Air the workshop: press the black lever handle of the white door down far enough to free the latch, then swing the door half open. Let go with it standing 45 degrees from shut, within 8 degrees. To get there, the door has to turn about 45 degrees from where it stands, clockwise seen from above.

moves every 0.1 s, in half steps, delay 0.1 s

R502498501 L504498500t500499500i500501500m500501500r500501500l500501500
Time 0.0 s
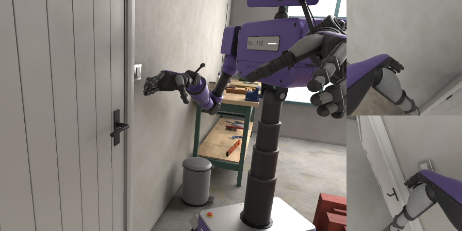C515 R494564586495541409407465489168t526482716i537682718m507683719r478684713l451681680e582613747 L558520399417548471468502595168t526519716i537318718m507317719r478316713l451319680e694570433

L496500505498502499500t500496501i500505501m500505500r500505500l500503502
L483504510493506497500t500495501i500506501m500506500r500506500l500503502
L464512518487510495500t500491501i500507501m500510500r500510500l500507504
L451516525481514494500t500492501i500506500m500506500r500506500l501507504e496474483
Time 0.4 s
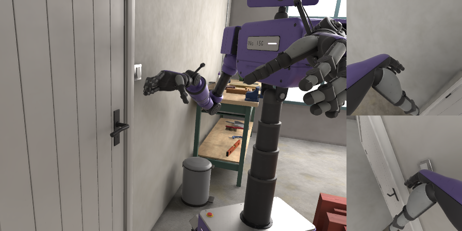C515 R494564586495541409407465489168t526482716i537682718m507683719r478684713l451681680e582613747 L553521401417549472472508596161t527512718i537325720m507324719r478323713l451324683e694568432

L439520533477518493500t500489500i500510500m500511500r500511500l501508504e498470480
L431522541473522491500t500496501i500501500m500501500r500505500l500503502e494470478
L430524544473524491500t500489501i500505501m500503500r500506500l500503502e487472479
L431526545473524491500t500496500i500506500m500506500r500506500l500503501e482476482
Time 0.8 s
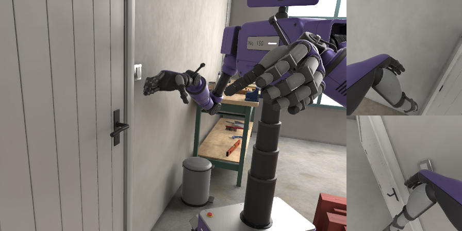C515 R494564586495541409407465489168t526482716i537682718m507683719r478684713l451681680e582613747 L537527409418550474487529595145t527502719i537331720m507330719r478333713l451331686e695562428

L433526546473526491500t500493499i500510499m500512500r500512500l500509504e478482484
L434524550473526491500t499494499i500508499m500512500r500512500e471488486
L437526552475526492500t499491499i500511500m500512500r500512500l500513503e470492490
L439526553475526492500t500490500i500512500m500512500r500506500l500510502e468498493
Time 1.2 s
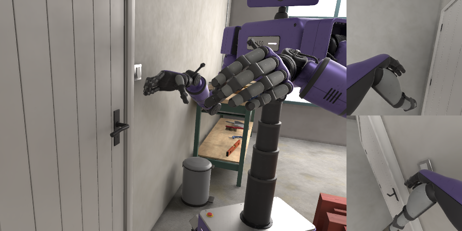C515 R494564586495541409407465489168t526482716i537682718m507683719r478684713l451681680e582613746 L523532419418552475504548588123t526493718i537343719m507344719r478346713l451340690e692558425

L440526555475528492500t500490500i500512500m500512500r500511500l500508501e465506496
L441526558473528491500t500489500i500510500m500505500r500506500l500506500e459512500
L443526559473526491500t500490500i500512500m500510500r500512500l500511500e459514500
L445526559475526492500t500490500i500506500m500506500r500506500l500510500e455516503
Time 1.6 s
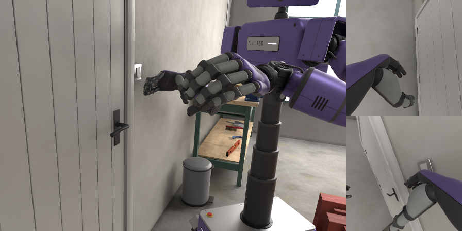C515 R494564586495541409407465489168t526482716i537682718m507683719r478684713l451681680e582613746 L507540432419555478526566571093t526478718i537360719m507357719r478358713l452356691e685557424

L448528563475526492500t500490500i500510500m500512500r500512500l500511500e455518505
L449528565475526492500t500491500i500506500m500506500r500506500l500505500e455518505
L451526566475526492500t500491500i500512500m500512500r500512500l500510500
L452526569473526491500t500490500i500506500m500506500r500506500l500505500
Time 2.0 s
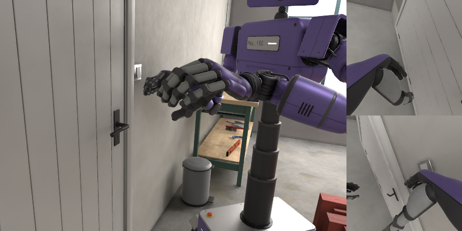C515 R494564586495541409407465489168t526482716i537682718m507683719r478684713l451681680e582613746 L495547446421558480543575550069t526466718i537371719m507370719r478370713l451367691e677559424

L454528570473526491500t500490500i500511500m500512500r500511500l500511500
L455528572475528492500t500492500i500505500m500505500r500505500l500505500e448510504
L458530574475526492500t500497500i500505500m500505500r500505500l500505500e447506502
L459528576475526492500t500499500e444506505
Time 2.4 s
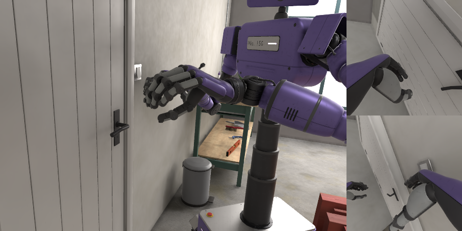C515 R494564586495541409407465489168t526482716i537682718m507683719r478684713l451681680e582613746 L484554462423561480556579524050t526456718i536380719m507379719r478379713l451376691e667560424

L461530579475526492500t500494498i500505499m500503499e441506506
L462530580475526492500t500500499i500501500m500501500
L467530579476526490500t500496500i500502500m500501500
L470526576478524491500t500493499i500503499m500502499
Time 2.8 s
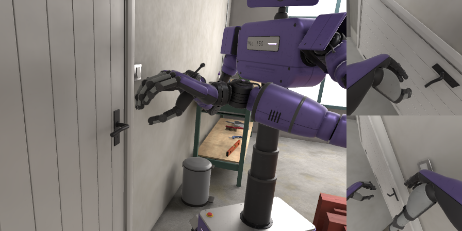C515 R494564586495541409407465489168t526482716i537682718m507683719r478684713l451681680e582613746 L475562479425563480565576496045t526453717i536383719m507381719r478381713l451377691e656560425

L475522570482522492500t501490498i500505499
L479520561483520493500t500504501i500498501m500500501e448492506
L485514546489516495500m500499501e457490504
L493508532494510498500e468496504
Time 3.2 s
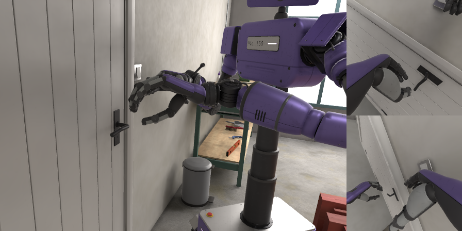C515 R494563586495541409407465489168t526482716i537682718m507683719r478684713l451681680e582613746 L470567491426564479568570479040t527450717i536385719m507382719r478381713l451377691e648559426

L499504517498506499500
L501498507
hold
hold
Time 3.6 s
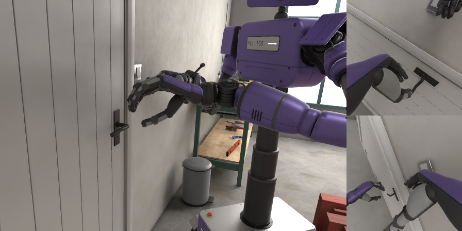C515 R494564586495541409407465489168t526482716i537682718m507683719r478684713l451681680e582613747 L469568494426565480567569475045t526454718i536383720m507382719r478381713l451377691e645558426

L502498501500502500500
hold
L500500500
L487510499
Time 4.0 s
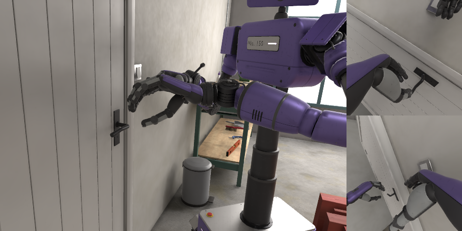C515 R494564586495541409407465489168t526482716i537682718m507683719r478684713l451681680e582613747 L469568494426565481567569474045t526454718i536383720m507382719r478381713l451377691e645557425

L473520497
L462532497
L457536495t500495500i500504500m500505500r500505500l501505500
L457536495t500495499i500504499m500501500
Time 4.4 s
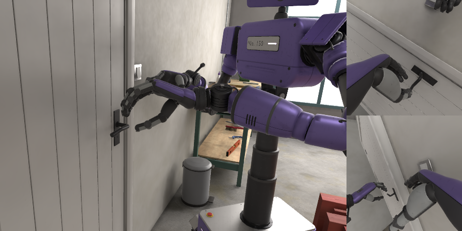C515 R494564586495541409407465489168t526482716i537682718m507683719r478684713l451681680e582613747 L461575493427565481568569474043t526453718i536384720m507383719r478382713l452378691e640562429

L459534494t501488497i500508498m500502499r500507500l500507500
L466528494t500496500i500506500m500505500r500505500l500505500
L474522496t500494501i500508500m500510500r500509500l500509500e469516522
L483516495t499495502i500509501m500511501r500511500l500506500
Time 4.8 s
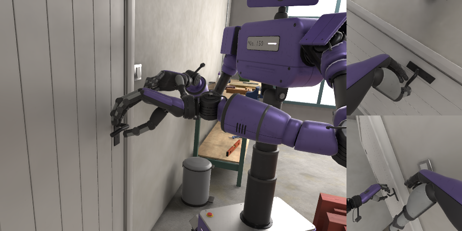C515 R494564586495541409407465489168t526482716i537682718m507683719r478684713l451681680e582613747 L452582491427565481568569474027t527445717i536392719m507390719r478391713l452387691e635565433

L490508498t499492500i500505500m500510500r500505500l500506500
L497504501t500496500i500504500m500505500r500504500l500505500
Lt500497499i500503499m500501499
Lt501493498i500506499m500501499r500506500l500507500
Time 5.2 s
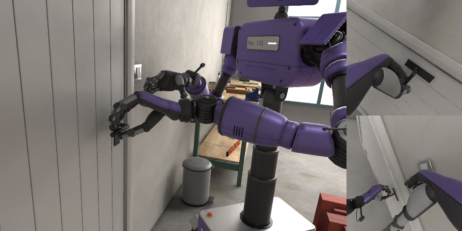C515 R494564586495541409407465489168t526482716i537682718m507683719r478684713l451681680e582612747 L450584491426565481567569474014t526439718i536399719m507399719r478398713l452394692e635566434

Lt501486495i500508497m500503498
Lt502479493i500510497m500505498
R504498502 Lt502479493i499509497m500506498
Lt502479493r500501500
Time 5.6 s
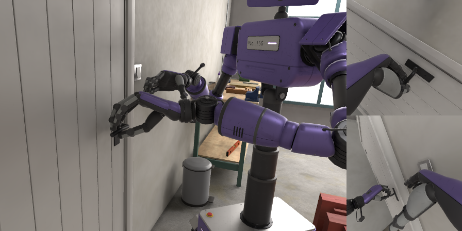C515 R494564586495541409407465489168t526482716i537682718m507683719r478684713l451681680e582612747 L450584491426565481567569474007t526435716i537404718m507399718r478403713l452400691e635567434

Lt502478492i499509496m500507497
Lt503476492i500511496m500508497r500502500l500501500
hold
L502496501503500499500t503475491
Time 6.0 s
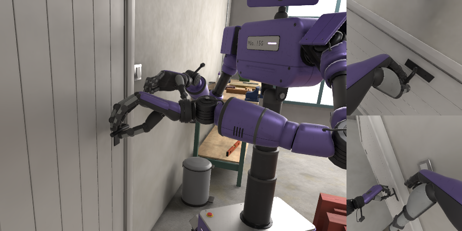C515 R494564586495541409407465489168t526482716i537682718m507683719r478684713l451681680e582612747 L450584491426565481567569474006t526434716i537405718m507400718r478405713l452401691e635567434

L501502498515500495500
L501508498525500491500
L502516496531502487500
L501522498536500487500
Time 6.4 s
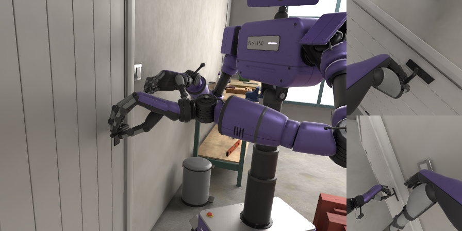C515 R494564586495541409407465489168t526482716i537682718m507683719r478684713l451681680e582612747 L450586491430571492571568485006t526434716i537405718m506399718r478405713l452401691e635564432

L501522498536500487500
L502522501536500487500
L501522503537498485500
L503522503537498485500
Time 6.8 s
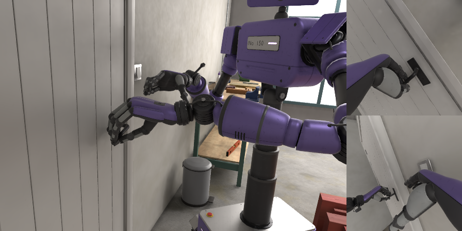C515 R494564586495541409407465489168t526482716i537682718m507683719r478684713l451681680e582612747 L451591492438577513578562503006t526434716i537405718m506398718r478405713l452401691e635561431

L504522506536500487500
L503522508536500487500e475484498
L505522509534498486500e475484498
L504518510527498487500
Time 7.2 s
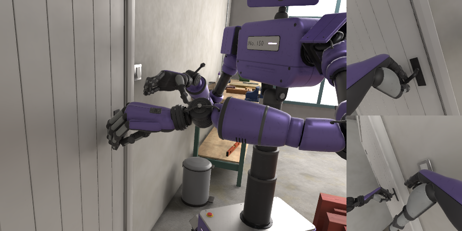C515 R494564586495541409407465489168t526482716i537682718m507683719r478684713l451681680e582613747 L451594493445577534584552518006t525434716i537405718m506398718r478405713l452401691e635558428

L505512509514500493500
L504508506505500498500
hold
L505506509
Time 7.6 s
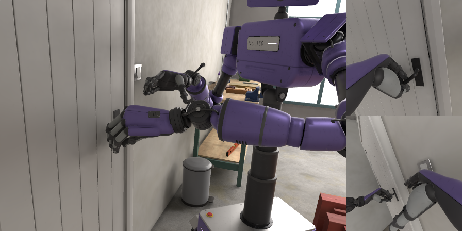C515 R494564586495541409407465489168t526482716i537682718m507683719r478684713l451681680e582613747 L452595494447576538585549522006t525434716i537405718m506398718r478405713l452401691e635557428

L506506507
L514506502502502496500
L526506496501504498500
L541502485495508502500t505477492m501511497
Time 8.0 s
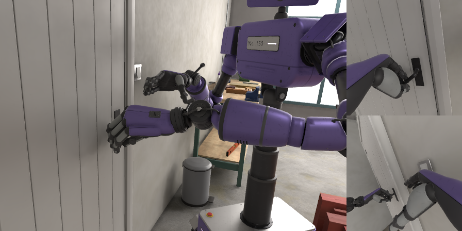C515 R494564586495541409407465489168t526482716i537682718m507683719r478684713l451681680e582613747 L454595493447576538585549520006t525433716i537405718m506397718r478405713l452401691e637556427

L556498474488512504500
L569494464480514507500
L578494454477516508500
L584494449476518510500
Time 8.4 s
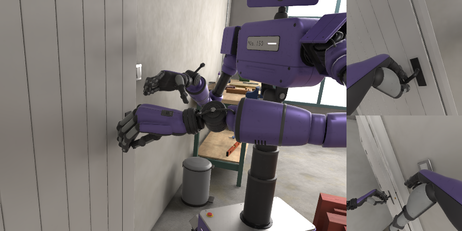C515 R494564586495541409407465489168t526482716i537682718m507683719r478684713l451681680e582613747 L466592484444577530582558504006t526434716i537405718m507398718r478405713l452401691e650548420

L587494443478520510500
L586496440479520509500
L582496439481520509500
L578496437480518511500
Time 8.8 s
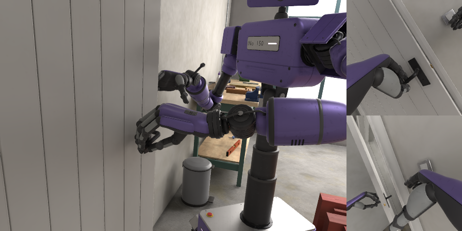C515 R494563586495541409407465489168t526482716i537682718m507683719r478684713l451681680e582612747 L484590470439576522574565481006t526433716i537404718m507398719r478405713l452401691e669532413

L573484433481518514500
L569474429480518516500i498513495m501511496
L567474428480518516500
L569496427480516511500t503476491i499511496m500508497
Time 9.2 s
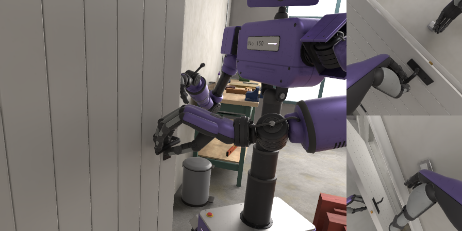C515 R494563586495541409407465489168t526482716i537682718m507683719r478684713l451681680e582613747 L499585455431570518560570460006t526433716i536405718m507398718r478405713l452401691e683518411

L567496422485518511500
L565498417491518507500
L560498414496518500500
L555496415497518497500
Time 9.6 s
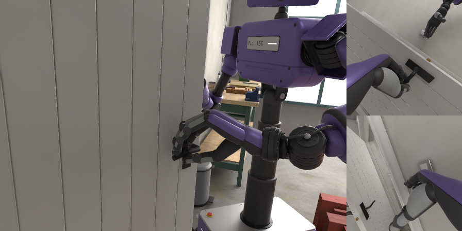C515 R494563586495541409407465489168t526482716i537682718m507683719r478684713l451681680e582613747 L513584438427565522547571447006t527433716i537405718m507398718r478405713l452401691e690512411

L551496413500516496500
L548496412500516496500
L546496411500516496500
L540496415500514496500
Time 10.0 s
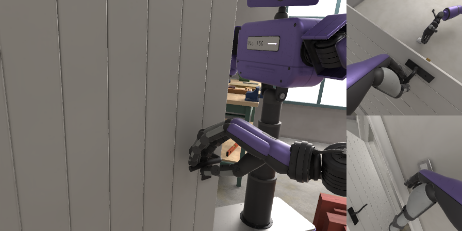C515 R494563586495541409407465489168t526482716i537682718m507683719r478684713l451681680e582613747 L525584419431565532539571441006t527433716i537404718m507398718r478405713l452401691e688512411

L534496419497512497500
L527496429497510497500
L521496439498508495500
L516496452498506495500
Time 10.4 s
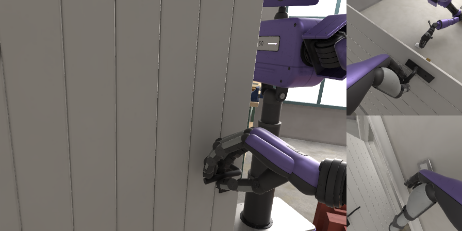C515 R494563586495541409407465489168t526482716i537682718m507683719r478684713l451681680e582613747 L532584404435565539533571437006t527433716i537405718m507398718r478405713l452401691e680517411

L511496463497504497500
L506496474498504499500
L504496486
L500496496
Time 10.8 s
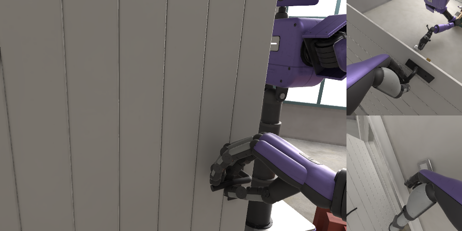C515 R494564586495541409407465489168t526482716i537682718m507683719r478684713l451681680e582613747 L535584397436565541530571436005t527433716i537405718m507398718r478405713l452401691e675520411

hold
hold
hold
L499496497t501484495i499508497m501506499
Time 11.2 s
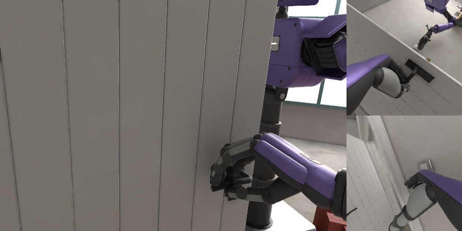C515 R494564586495541409407465489168t526482716i537682718m507683719r478684713l451681680e582613747 L534584397436566541531570435006t527433716i537405718m507398718r478405713l452401691e675519411

L502496496t500495498i500502499m500502499
Lt500501500i500499500m500499500r500499500l500499500
Lt500502500i500498500m500498500r500497500l500497500
L500496500t500502500i500496500m500496500r500496500l500496500
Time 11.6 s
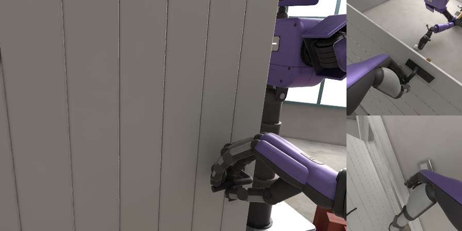C515 R494564586495541409407465489168t526482716i537682718m507683719r478684713l451681680e582613747 L535584397436566540531570436010t527436716i537403719m507397719r478404713l452400691e675519410

L500496500t500504500i500495500m500495500r500494500l500494500
L503494497t499515500i500484500m500487500r501489499l499484500
L509492495t499509501i500493501m500497501r500490500l500490500
L518488488498498499500t500511501i500488501m500492501r500486500l501488500
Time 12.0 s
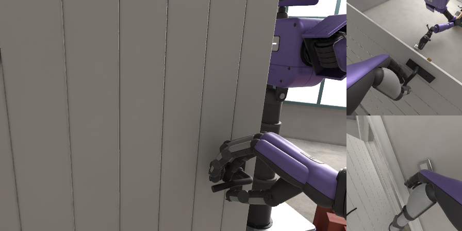C515 R494564586495541409407465489168t526482716i537682718m507683719r478684713l451681680e582613747 L534584396436566540531570436030t527445717i537392718m507387719r479395712l451388692e675519410

L527482481498496499500t500504501i499494501m500496500
L536472472500490500500t500512500i499486500m500487500r500486500l500487500
L543468464502486501500t500502500i500497500m500499500r500497500l500497499
L549464460502484501500t500509500i500492500m500494500r500492500l500492499
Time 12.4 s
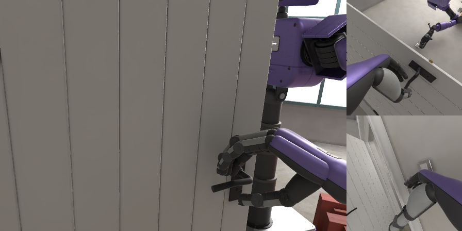C515 R494564586495541409407465489168t526482716i537682718m507683719r478684713l451681680e582613747 L541578389434566536536569438052t526456718i537379719m507378719r479378713l452375691e684514411

L548468462500484500500t500508500i500493500m500494500r500493500l500493500
L538472470499488502500
L528480479499492502500l500497500
L515490489
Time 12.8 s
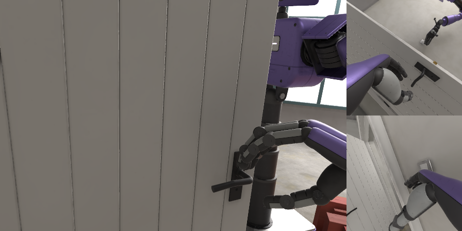C515 R494564586495541409407465489168t526482716i537682718m507683719r478684713l451681680e582613747 L549572382430566528542569442066t526464717i537372720m507372720r479372713l452368691e694507412

hold
hold
hold
hold
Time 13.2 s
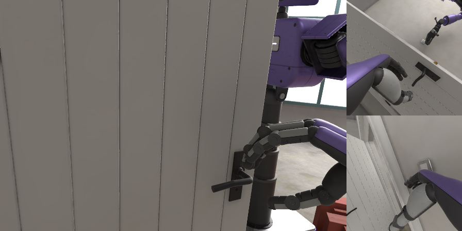C515 R494564586495541409407465489168t526482716i537682718m507683719r478684713l451681680e582613747 L550572381431566529542570442066t526464717i537372720m507372720r479372713l452368691e694507412

hold
L506498502
hold
L506498502
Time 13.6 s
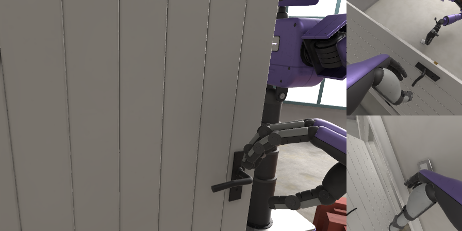C515 R494564586495541409407465489168t526482716i537682718m507683719r478684713l451681680e582613747 L550572381431566529542570442066t526464717i537372720m507372720r479372713l452368691e695507412

hold
hold
hold
hold
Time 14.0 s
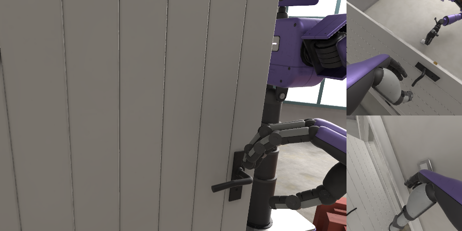C515 R494564586495541409407465489168t526482716i537682718m507683719r478684713l451681680e582613747 L550572381431566529542570442066t526464717i537372720m507372720r479372713l452368691e695507412

hold
hold
hold
hold
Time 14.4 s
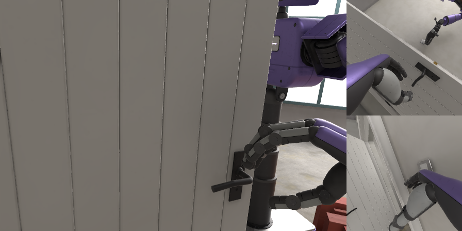C515 R494564586495541409407465489168t526482716i537682718m507683719r478684713l451681680e582613747 L550572381431566529542570442066t526464717i537372720m507372720r479372713l452368691e695507412

hold
hold
hold
hold
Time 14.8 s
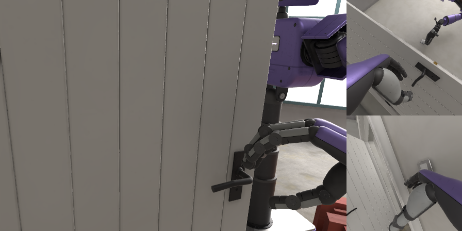C515 R494564586495541409407465489168t526482716i537682718m507683719r478684713l451681680e582613747 L550572381431566529542570442066t526464717i537372720m507372720r479372713l452368691e695507412

hold
hold
hold
hold
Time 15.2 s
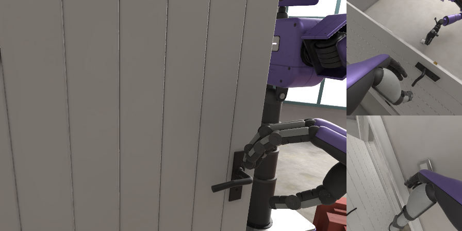C515 R494564586495541409407465489168t526482716i537682718m507683719r478684713l451681680e582613747 L550572381431566529542570442066t526464717i537372720m507372720r479372713l452368691e695507412

done
